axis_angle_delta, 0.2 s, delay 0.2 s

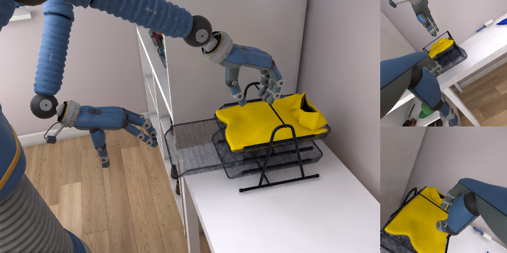R 982 -202 305, 15 0 -99, 99 4 15, 46, tips 26 39 198, 37 111 200, 7 111 199, -22 112 194. L 564 -121 121, 33 -1 -95, -94 4 -33, 154, tips 27 17 196, 37 -167 198, 7 -168 200, -22 -169 194. Camera 569 -1142 920, 17 80 -58, 97 -25 -6

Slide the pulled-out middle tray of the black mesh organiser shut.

right position: 4.5 2.4 -0.8; rotation: -0.12 -0.99 0.01 3.3; gripper: 4.6; thumb: 0.0 0.0 0.0; index: 0.0 -0.1 0.0; middle: 0.0 0.0 0.0; ring: 0.0 0.0 0.0
left position: 0.1 -4.7 -3.9; rotation: -0.14 -0.96 -0.26 2.5; index: 0.0 0.0 0.0; middle: 0.0 0.0 0.0
